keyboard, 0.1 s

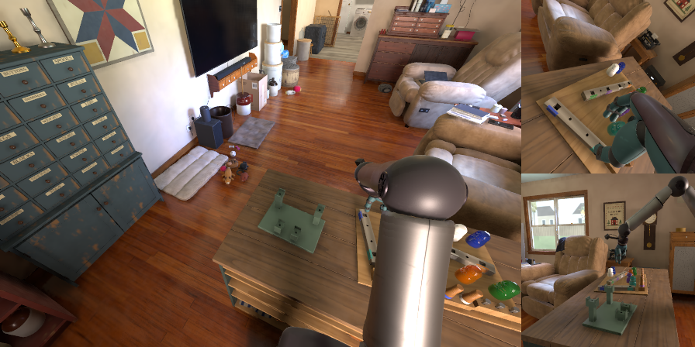R 447 644 477, 0 100 0, 100 0 4, 48, tips 15 15 124, 23 78 125, 6 78 125, -10 40 66, -21 39 60. Base. Camera 875, 0 69 72, 100 0 0

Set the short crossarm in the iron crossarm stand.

> d10 f8 w2 e2
